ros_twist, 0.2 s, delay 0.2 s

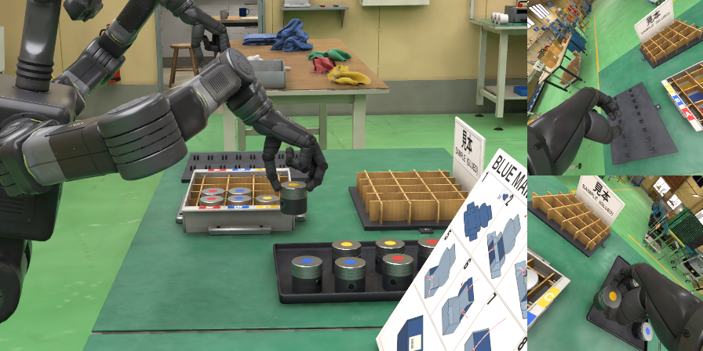R 517 -216 115, 3 0 -100, 99 -10 3, 40, tips 15 19 124, 24 75 125, 6 74 125, -9 41 57, -21 40 52. L 441 334 257, 0 0 -100, -100 1 0, 13, tips 15 -32 124, 23 -61 125, 6 -61 125, -10 -40 65, -21 -39 60. Base. Camera 233 -1532 486, 17 95 -26, 98 -18 -2

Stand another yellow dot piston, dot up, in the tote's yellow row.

right_twist: {linear: {x: -0.006, y: 0.197, z: 0.001}, angular: {x: -0.02, y: 0.01, z: 0.65}}
right_gripper: {position: 0.025}
right_thumb: {thumb_x: 0.000, thumb_y: 0.000, thumb_z: 0.000}
right_index: {index_x: 0.000, index_y: 0.000, index_z: 0.000}
right_middle: {middle_x: 0.000, middle_y: 0.000, middle_z: 0.000}
right_ring: {ring_x: 0.000, ring_y: 0.000, ring_z: 0.000}
right_little: {little_x: 0.000, little_y: 0.000, little_z: 0.000}
left_twist: {linear: {x: -0.001, y: 0.002, z: 0.000}, angular: {x: 0.00, y: 0.00, z: 0.00}}
left_gripper: {position: 0.013}
left_thumb: {thumb_x: 0.000, thumb_y: 0.000, thumb_z: 0.000}
left_index: {index_x: 0.000, index_y: 0.000, index_z: 0.000}
left_middle: {middle_x: 0.000, middle_y: 0.000, middle_z: 0.000}
left_ring: {ring_x: 0.000, ring_y: 0.000, ring_z: 0.000}
left_little: {little_x: 0.000, little_y: 0.000, little_z: 0.000}
cmd_vel: {linear: {x: 0.000, y: 0.000}, angular: {z: 0.00}}
